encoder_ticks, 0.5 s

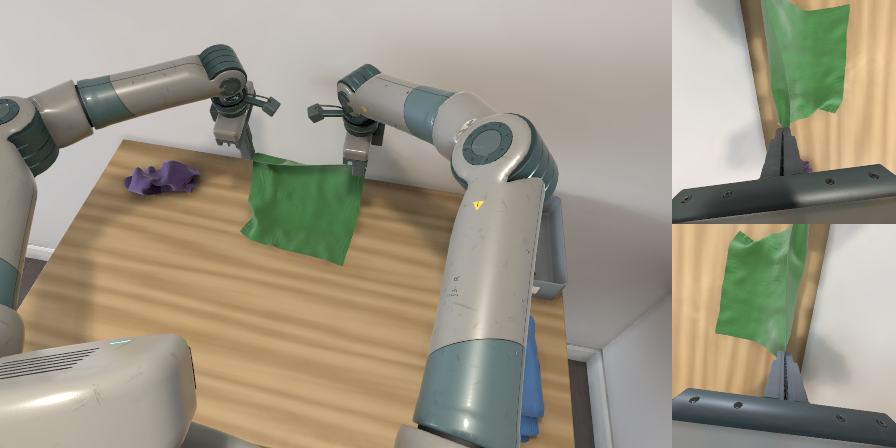R joints 106 5 -127 65 -68 58 -42, 775 -28 147, 20 1 -98, 98 8 20, 2. L joints 88 32 -91 80 79 -81 -36, 756 218 148, 20 1 -98, -98 -8 -20, 2. Torso joints 713. Base. Camera 55 -149 961, 57 13 -81, 26 -97 2
3248,2104,602,2791,1272,2713,1575,2,3053,2417,1016,2964,2951,1126,1636,2,713,0,0,2048

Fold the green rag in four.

3248,2112,609,2808,1232,2694,1601,6,3057,2421,1005,2977,2934,1150,1650,1,712,0,0,2048
